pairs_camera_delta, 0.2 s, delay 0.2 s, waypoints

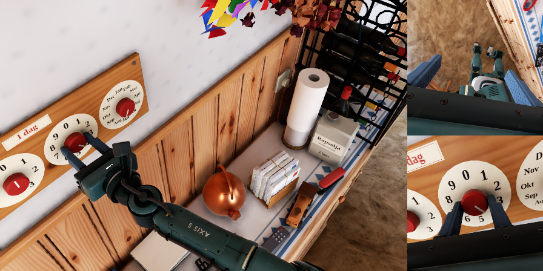R -255 20 724, -74 -51 43, 67 -53 52, 43. L 15 613 303, 0 63 78, -6 -77 63, 110. Camera 2058, 0 -63 -77

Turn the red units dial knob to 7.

R: position x=+1 y=+1 z=+0 rotation rx=-11.0 ry=-7.3 rz=+6.0 grip=-9 | L: position x=+0 y=+0 z=+0
